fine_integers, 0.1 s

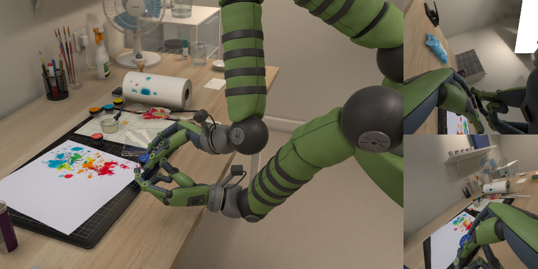R 600 -409 145, 78 -27 -57, -28 -96 7, 22, tips 16 13 147, 15 63 144, 6 36 69. L 599 -411 124, 41 -88 25, -91 -41 5, 41, tips 15 2 145, 15 -74 144, 7 -34 81. Camera 821 330 646, -37 -78 -50, -90 43 1
59991,-40926,14541,26089,-3223,13403,2153,1559,1272,14680,1510,6285,14420,645,3565,6906,59892,-41146,12434,12954,-7859,16283,4076,1502,176,14469,1488,-7418,14380,656,-3383,8115

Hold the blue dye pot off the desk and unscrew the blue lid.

59988,-40929,14544,26089,-3222,13406,666,1460,1805,14733,1582,5715,14234,660,3469,6914,60175,-41774,12600,12961,-7862,16280,3517,1502,76,14469,1502,-7299,14383,661,-3304,8065
